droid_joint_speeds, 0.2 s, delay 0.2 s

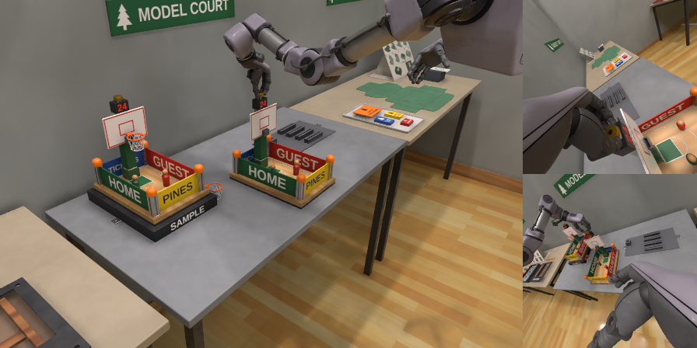R joints 1 50 128 97 -82 44, 349 -213 410, -56 67 -48, 82 38 -43, 96, tips 15 -12 123, 26 105 124, 5 106 125, -16 106 122, -40 102 103. L joints 50 8 57 40 -91 -64, 662 250 318, 1 0 -100, -42 91 -1, 20, tips 16 -28 124, 22 -63 125, 5 -64 126, -12 -42 56, -28 -40 51. Torso joints 662. Base. Camera -505 947 753, 75 -45 -49, -51 -86 1

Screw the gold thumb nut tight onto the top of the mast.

[0.00, 0.00, 0.00, 0.00, 0.00, 0.00, 0.00, 0.000, 0.000, 0.000, 0.000, 0.000, 0.000, 0.000, 0.000, 0.000, 0.000, 0.000, 0.000, 0.000, 0.000, 0.000, -0.37, -0.04, 0.63, -0.27, 0.26, 0.87, 0.75, 0.002, 0.013, 0.001, 0.001, -0.013, 0.001, 0.000, -0.012, 0.002, 0.000, 0.000, 0.000, 0.000, 0.000, 0.000, 0.000, 0.000, 0.000, 0.00]
